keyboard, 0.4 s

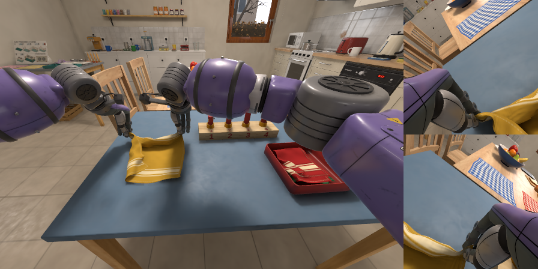R -80 287 433, 1 100 -4, -6 4 100, 0, tips 16 44 122, 22 56 125, 5 52 124, -13 50 122. L -274 287 423, 0 100 -4, 5 -4 -100, 0, tips 14 -42 125, 23 -51 126, 5 -47 126, -12 -47 122. Base. Camera 339, 0 57 82, 100 0 0

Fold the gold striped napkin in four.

R> a1 f24 w13 i2 L> f24 w14 i2
